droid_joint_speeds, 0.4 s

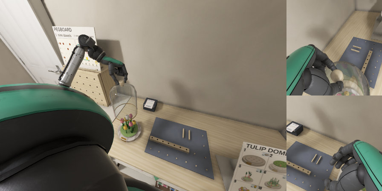R joints 54 65 -34 118 -87 74 -151, 421 -161 480, -18 38 -91, 91 42 -1, 30, tips 15 24 125, 21 69 126, 4 70 125, -12 70 122, -28 72 109. L joints -12 57 53 107 101 -102 -5, 313 435 466, -13 -40 -91, -94 34 -1, 11, tips 16 -29 124, 15 -65 125, 7 -45 63, -10 -43 56, -22 -41 51. Torso joints 424. Base. Head 42 38. Camera 67 58 716, 58 53 -62, 67 -74 0

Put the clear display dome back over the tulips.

[0.00, 0.00, 0.00, 0.00, 0.00, 0.00, 0.00, 0.69, 0.000, 0.000, 0.000, 0.000, 0.000, 0.000, 0.000, 0.000, 0.000, 0.000, 0.000, 0.000, 0.000, 0.000, 0.000, -0.10, -0.22, -0.06, 0.03, -0.17, 0.08, -0.19, 1.00, -0.003, -0.002, -0.002, 0.000, 0.000, 0.000, 0.000, 0.000, 0.000, 0.000, 0.000, 0.000, 0.000, 0.000, 0.000, 0.000, 0.000, 0.000, 0.000, 0.00, 0.00]
